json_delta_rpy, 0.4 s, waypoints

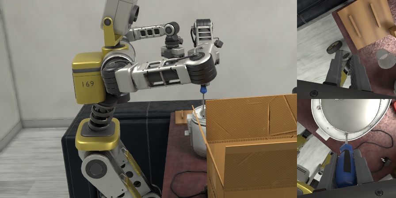R 365 -67 324, -2 3 -100, 76 -64 -3, 24. L 290 391 243, -1 0 -100, 69 -73 0, 15. Base. Camera 128 -1618 817, 1 94 -33, 100 -4 -7

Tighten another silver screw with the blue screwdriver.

{"right": {"position": {"x": -4.4, "y": 8.8, "z": -5.0}, "rotation": {"roll": -3.2, "pitch": -2.1, "yaw": -10.8}, "grip": 0.00}, "left": {"position": {"x": 0.3, "y": 0.0, "z": 0.0}}}
